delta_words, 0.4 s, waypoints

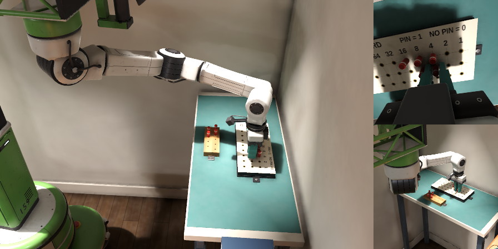R 227 915 962, 0 100 0, -8 0 -100, 18. Base. Camera 1778, -1 63 78, 100 1 0

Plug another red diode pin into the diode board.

R left 9 up 31 away 8 tipaway 0 B500500500
